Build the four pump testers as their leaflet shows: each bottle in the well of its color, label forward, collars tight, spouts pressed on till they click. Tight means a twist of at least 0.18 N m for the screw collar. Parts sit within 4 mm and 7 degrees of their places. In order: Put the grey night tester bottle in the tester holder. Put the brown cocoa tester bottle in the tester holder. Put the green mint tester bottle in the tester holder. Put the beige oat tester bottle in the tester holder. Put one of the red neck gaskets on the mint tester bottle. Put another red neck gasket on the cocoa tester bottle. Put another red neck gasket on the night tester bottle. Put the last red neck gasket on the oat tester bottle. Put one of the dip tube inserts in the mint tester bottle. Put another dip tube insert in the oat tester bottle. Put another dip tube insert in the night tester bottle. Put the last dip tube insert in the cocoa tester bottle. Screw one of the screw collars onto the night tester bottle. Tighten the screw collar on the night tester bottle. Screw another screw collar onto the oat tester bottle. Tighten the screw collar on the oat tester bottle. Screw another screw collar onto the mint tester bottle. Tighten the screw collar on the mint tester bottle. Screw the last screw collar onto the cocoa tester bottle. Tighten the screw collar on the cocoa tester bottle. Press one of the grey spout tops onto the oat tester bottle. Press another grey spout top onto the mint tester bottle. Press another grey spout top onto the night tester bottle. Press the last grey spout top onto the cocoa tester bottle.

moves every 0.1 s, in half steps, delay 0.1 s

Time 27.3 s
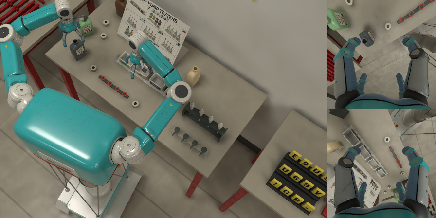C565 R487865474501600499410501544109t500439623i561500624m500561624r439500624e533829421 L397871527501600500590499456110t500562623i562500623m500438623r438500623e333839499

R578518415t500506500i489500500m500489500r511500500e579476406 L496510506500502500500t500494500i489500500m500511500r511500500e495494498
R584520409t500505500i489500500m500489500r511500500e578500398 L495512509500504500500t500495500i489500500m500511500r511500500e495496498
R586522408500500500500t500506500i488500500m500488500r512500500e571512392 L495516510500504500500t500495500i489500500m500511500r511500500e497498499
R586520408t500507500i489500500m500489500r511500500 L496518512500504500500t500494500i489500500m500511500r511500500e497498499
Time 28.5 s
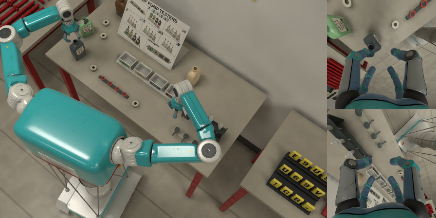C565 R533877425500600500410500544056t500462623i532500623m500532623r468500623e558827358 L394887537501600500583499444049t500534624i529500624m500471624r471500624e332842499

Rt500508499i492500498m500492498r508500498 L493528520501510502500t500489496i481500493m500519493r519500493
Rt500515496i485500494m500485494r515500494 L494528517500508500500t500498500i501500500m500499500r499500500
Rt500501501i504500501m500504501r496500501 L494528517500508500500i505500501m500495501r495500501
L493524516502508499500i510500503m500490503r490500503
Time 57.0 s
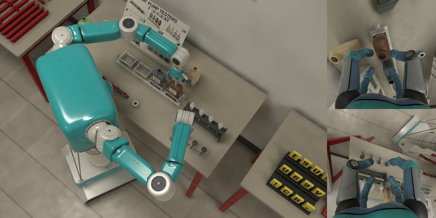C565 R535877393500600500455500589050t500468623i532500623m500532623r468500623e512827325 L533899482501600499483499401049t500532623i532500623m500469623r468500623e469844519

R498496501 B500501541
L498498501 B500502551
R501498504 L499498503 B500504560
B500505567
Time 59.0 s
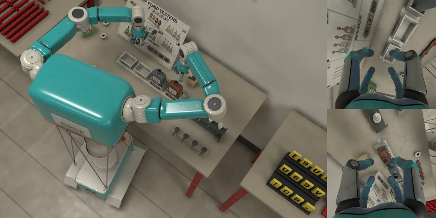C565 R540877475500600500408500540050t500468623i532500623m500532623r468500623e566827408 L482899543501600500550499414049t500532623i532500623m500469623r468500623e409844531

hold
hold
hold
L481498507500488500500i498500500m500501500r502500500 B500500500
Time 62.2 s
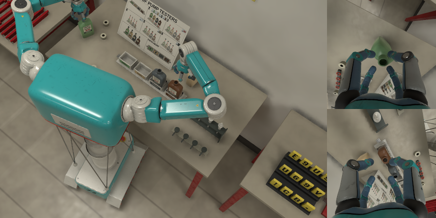C565 R540877475500600500408500540050t500468623i532500623m500532623r468500623e566827408 L399905586500600500449500586041t500528624i527500623m500473623r473500623e342844543

L506524500
L501518497
L499508498
hold
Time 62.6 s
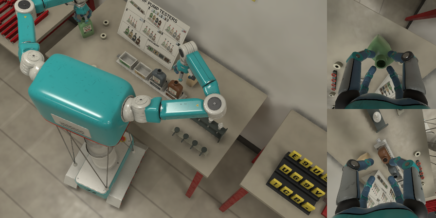C565 R540877475500600500408500540050t500468623i532500623m500532623r468500623e566827408 L401910586500600500448500585041t500528624i527500623m500473623r473500623e343846543

hold
L499498498
Lt500495500i495500500m500503500r504500500
Lt500494500m500504500r505500500
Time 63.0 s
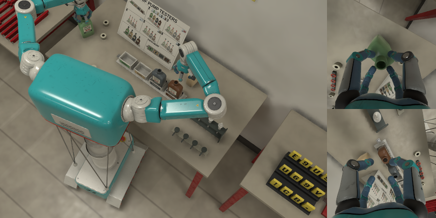C565 R540877475500600500408500540050t500468623i532500623m500532623r468500623e566827408 L401910586500600500448500585041t500527624i527500623m500473623r473500623e342847543

Lt500494500i494500500m500504500
L500496500t500494500i494500500m500504500r505500500
Lt500494500i494500500m500504500r505500500
Lt500494500i494500500m500504500r505500500
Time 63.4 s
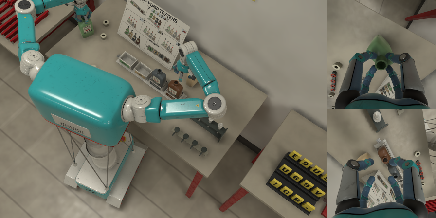C565 R540877475500600500408500540050t500468623i532500623m500532623r468500623e566827408 L400910587500600500448500585030t500521624i521500623m500477623r478500623e343847543

Lt500494499i494500499m500504500r505500500
Lt500496498i495500498m500504499r504500498
Lt500490495i486500493m500514494r514500493
Lt500485491i478500487m500522488r522500487
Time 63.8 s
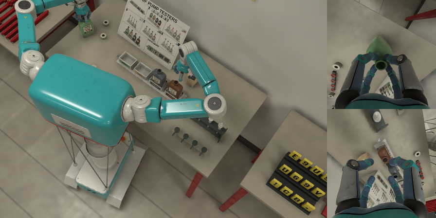C565 R540877475500600500408500540050t500468623i532500623m500532623r468500623e566827408 L401910587500600500448500585024t500516624i518500624m500479624r481500624e343847543

L501496497t500483490i476500485m500525486r524500486
L501484497t500484491i477500486
L504468494500502500500t500485492
L518454484500508500500t500486492i478500487
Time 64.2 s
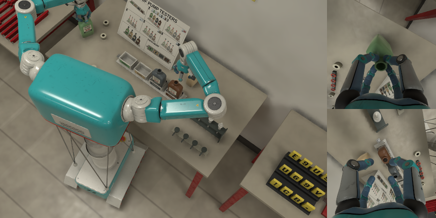C565 R540877475500600500408500540050t500468623i532500623m500532623r468500623e566827408 L401909586500600500448500585021t500514622i516500622m500480623r482500623e343845543

L535448469500518500500
R501498497 L563456447500532500500
L584468428500544500500
L595476420498554501500
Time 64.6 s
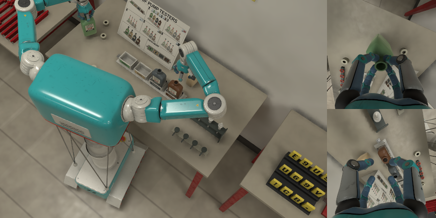C565 R540877475500600500408500540050t500468623i532500623m500532623r468500623e566827408 L408900580500600501460500592021t500514622i516500622m500480623r482500623e345842543

L599476418498560501500i479499488r524499486
L599478418500562500500
L598482416500564500500
L600488415500562500500i479499488m499525486r524499486
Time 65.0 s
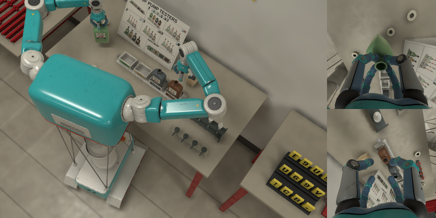C565 R540877475500600500408500540050t500468623i532500623m500532623r468500623e566827408 L429896563500600500502500600021t500514622i516500622m500480623r482500623e358841545

L601492417499560498500i479499488m499525486r524499486
L597496419499554498500i479499488m499525486r524499486
L589498426500544500500i479498488m499525486r524498486
L569504441500532500500i479498488m499525485r524498486
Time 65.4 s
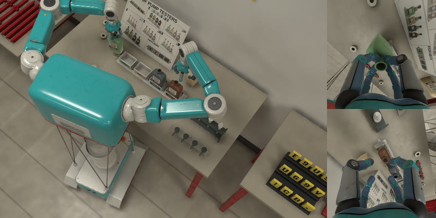C565 R540877475500600500408500540050t500468623i532500623m500532623r468500623e566827408 L453895543500600500548500588021t500514622i516500622m500480623r482500623e383841543

L546506458500520500500i479498488m499525485r524498486
L522504479499510498500i479498488m499525485r524498486
L508500493i479498488m499524486r524498486
Li479498488m499524486r524498485
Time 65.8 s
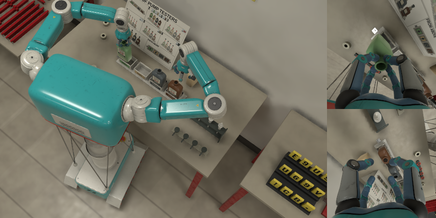C565 R540877475500600500408500540050t500468623i532500623m500532623r468500623e566827408 L462896535500600500559500580021t500514622i516500622m500480623r482500623e389842541

Li479498488m498524486r524498485
Li479498488m498524486r524498485
Li479498488m498524486r524498486
Li479497488m498524486r524498486
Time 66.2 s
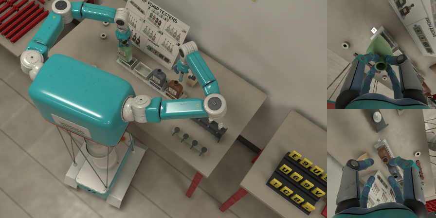C565 R540877475500600500408500540050t500468623i532500623m500532623r468500623e566827408 L462896535500600500559500580021t500514622i516500622m500480623r482500622e389842541

Li479497488m498524486r524497486
Li479497488m498524486r524497486
L511500500i479497488m498524486r524497486
L521504498498500501500i479497488m498524486r524497486
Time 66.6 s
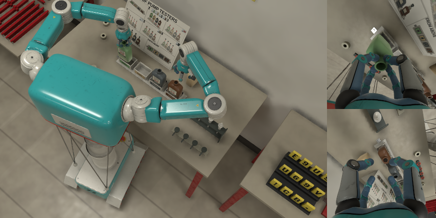C565 R540877475500600500408500540050t500468623i532500623m500532623r468500623e566827408 L462896535500600500559500580021t500514622i516500622m500480623r482500622e389842541

L521516498496502501500i479497489m498524486r524497487
L512530497t500486493i479497489m498524486r524497487
L504544499498502501500i479497489m498524486r524497486
L499548498i479497488m498525485r525497485
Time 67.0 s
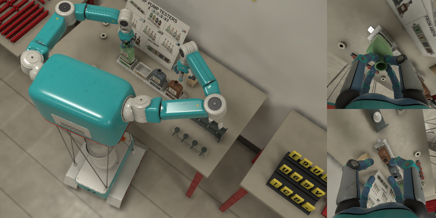C565 R540877475500600500408500540050t500468623i532500623m500532623r468500623e566827408 L466900535500600498560502580021t500514622i516500623m500480623r482500623e393844539

L499538498i479497488m498525485r525497485
L499524498i479497488m498525485r525497485
L499510498i479497488m498525485r525497485
Li479497488m498524486r524497486
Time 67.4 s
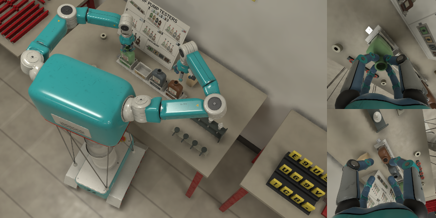C565 R540877475500600500408500540050t500468623i532500623m500532623r468500623e566827408 L466909536499600497560502580021t500515623i516500623m500480622r482500623e394849539

R499498498 Li480497488m498524486r524497486
Li480497488m497524486r524497486
R500500500t500504500i496500500m500496500r504500500 Lt500490495i484498492m498519490r519498490
R509508512500502500500t500507498i491500497m500491497r509500497 Lt500496498i494499498m499507497r507499497
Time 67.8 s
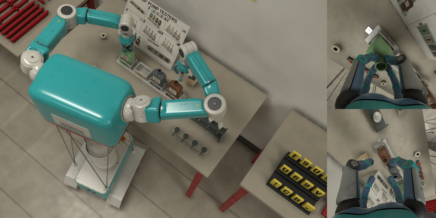C565 R540877475500600500408500540050t500468623i532500623m500532623r468500623e566827408 L466909535499600498560502580021t500515623i516500622m500480622r482500623e394849539

R518518525500506500500t500503500i497500500m500497500r503500500 Lt500501500i501500500m500499500r499500500
R531536546500510500500t500507498i490500497m500490497r510500497 Lt500502500i502500500m500498500r498500500
R542550563500516500500t500513495i482500493m500482493r518500493 Lt500503500i503500500m500497500r497500500
R551558575500520500500t500502499i497500499m500497499r503500499 Lt500504500i504500500m500497500r496500500
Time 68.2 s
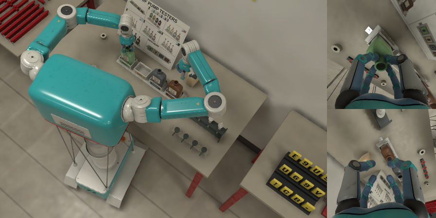C565 R545883483500600500410500545035t500475622i524500622m500524622r476500622e568832415 L466909535499600498560502580026t500517623i518500623m500477623r480500623e394849539

R554560578502522499500t500495502i507500503m500507503r493500503 L497494499t500514500i513500500m500488500r487500500
R553562574502520499500 L495476498t500513500r489500500
R548560567502518499500 L485458500i510500500m500493500r493500500
R537548550501514497500 L455446505t500504500m500499500
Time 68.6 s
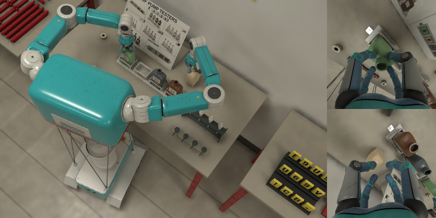C565 R555895497499600500417500556036t500475622i524500622m500524622r476500622e567839426 L466908535499600497560502580044t500527623i527500623m500469623r471500623e393849539

R523534532501508497500 L421442507
R510516515 L396448509
R501504504 L383458509
L380464511500500500500
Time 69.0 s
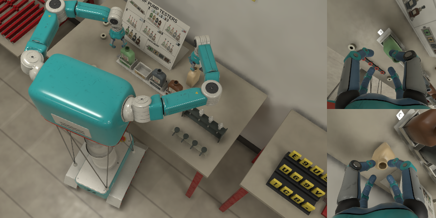C565 R561904505500600500421500562040t500473623i527500623m500527623r473500623e566845433 L448896538500600498560502580049t500531623i531500623m500468623r469500623e372841545

L378464512
R499496498 L378466512501500502500
L378466512
L380464511e380470468
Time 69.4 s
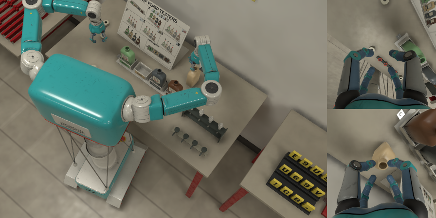C565 R561904505500600500421500562040t500473623i527500623m500527623r473500623e566845433 L422889541500600499560501580049t500531623i532500623m500468623r469500623e345836543

L381466510500500500500e382468456
L381466510
L380466511501500502500
L386466511501500502500
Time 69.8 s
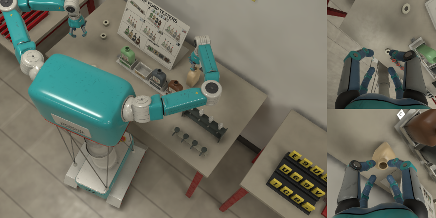C565 R561904505500600500421500562040t500473623i527500623m500527623r473500623e566844433 L399883543500600500560500580049t500531623i532500623m500468623r469500623e326831535

L399470510
L421476507
L448484503
L475490503
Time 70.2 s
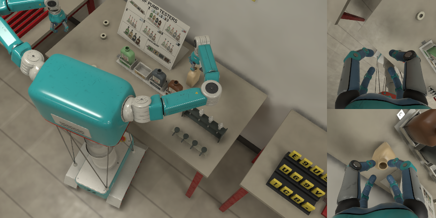C565 R561904505500600500421500562040t500473623i527500623m500527623r473500623e566844433 L376876546500600500560500580049t500531623i532500623m500468623r469500623e307826519

hold
hold
hold
R497506499500496500500 L499498498
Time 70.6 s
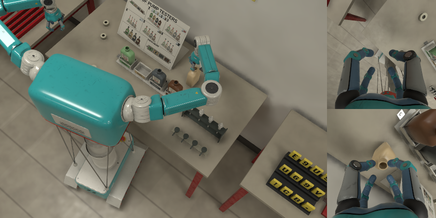C565 R561904505500600500421500562040t500473623i527500623m500527623r473500623e566844433 L374876546500600500560500580049t500531623i532500623m500468623r469500623e307825519

R493514498501490502500
R493522498501488502500
R497526499500488500500e498506507
R499526498
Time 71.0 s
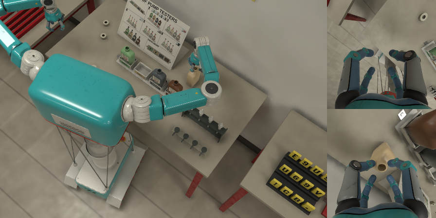C565 R560908505500600500417500556040t500473623i527500623m500527623r473500623e566846433 L374876546499600500560500580049t500531623i532500623m500468623r469500623e307825519

R499518498500498500500
R499510498
hold
hold
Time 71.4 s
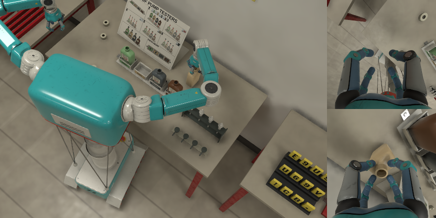C565 R560912505500600500416500555040t500473623i527500623m500527623r473500623e566847434 L374876546499600500560500580049t500531623i532500623m500468623r469500623e307825519

hold
Rt500505500i495500500m500495500r505500500
hold
Rt500505500i494500500m500495500r506500500
Rt500505500i494500500m500494500r506500500
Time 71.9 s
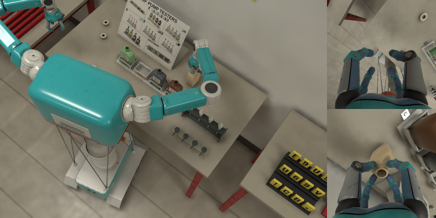C565 R560912505500600500416500555033t500477623i524500623m500524623r477500623e566847434 L374876546499600500560500580049t500531623i532500623m500468623r469500623e307825519

Rt500505500i494500500m500494500r506500500
Rt500505500i494500500m500494500r506500500
Ri496500500m500494500r506500500
Rt500504498i493500497m500494497r506500497
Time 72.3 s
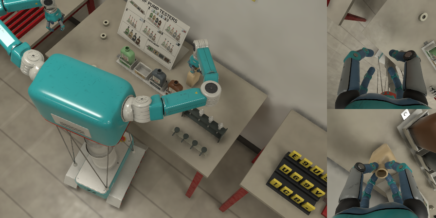C565 R560911505500600500416500555024t500481624i519500624m500519624r481500624e566847434 L374876546499600500560500580049t500531623i532500623m500468623r469500623e307825519

Rt500510495i484500492m500484492r515500492
Rt500516491i476500486m500477486r523500486
R497490499t500517491i475500485m500476485r524500485
R495478498
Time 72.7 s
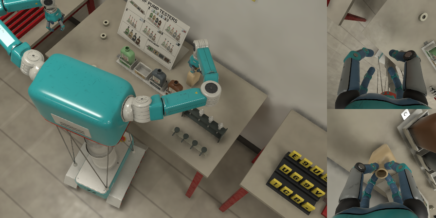C565 R560911505500600500416500555021t500483623i518500623m500517623r483500623e566847434 L374876546499600500560500580049t500531623i532500623m500468623r469500623e307825519

R483458500500494500500t500516491m500477486r523500486
R467438504500486500500
R447422508500476500500
R427410512500464500500
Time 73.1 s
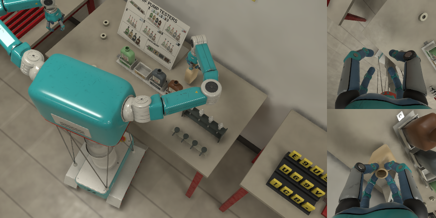C565 R553899506500600500411500546021t500483623i517500623m500517623r483500623e565842435 L374876546499600500560500580049t500531623i532500623m500468623r469500623e307825519

R415408512500456500500
R412408511500450500500
R410408512500444500500
R409410514500442500500e472458550
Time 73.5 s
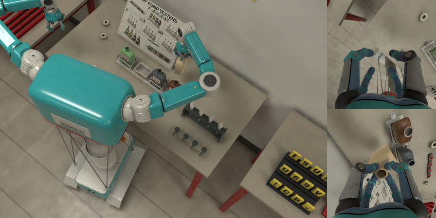C565 R535880509500600500401500511021t500483623i517500623m500517623r483500623e562835443 L374876546499600500560500580049t500531623i532500623m500468623r469500623e307825519

R403424515500442500500
R392446515500440500500
R382472516500440500500
R380496517500442500500
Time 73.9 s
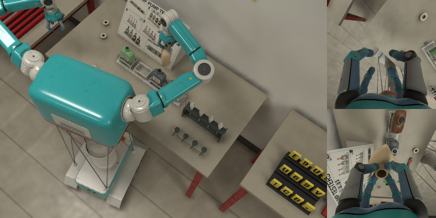C565 R512868513500600500406500467021t500483623i517500623m500517623r483500623e554830456 L374876546499600500560500580049t500531623i532500623m500468623r469500623e307826519

R393526517501446502500
R413558513501450502500
R436586508500456500500
R457598506500460500500e484550526
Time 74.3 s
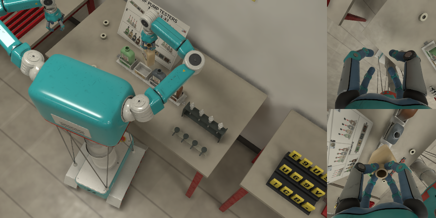C565 R494877516500600500422500437021t500483623i517500623m500517623r483500623e547834466 L374876546499600500560500580049t500531623i532500623m500468623r469500623e307826519

R469592504500468500500
R481568501501478502500
R489542500503488501500
R496518500
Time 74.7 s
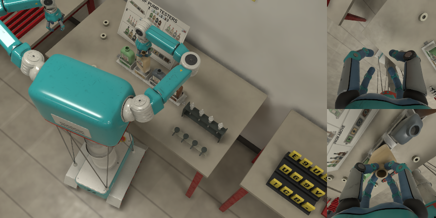C565 R488896517499600500438499422021t500483623i517500623m500517623r483500623e543845470 L374876546499600500560500580049t500531623i532500623m500468623r469500623e307826519

hold
R499496498500500500500
hold
hold
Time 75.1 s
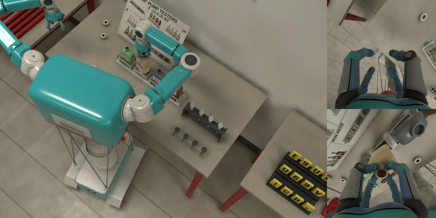C565 R488896517500600500438500422021t500483623i517500623m500517623r483500623e543846470 L374876546499600500560500580049t500531623i532500623m500468623r469500623e307826519

R499506498499480498500
R499514496499462496500
R499524496499470498500
R500530496
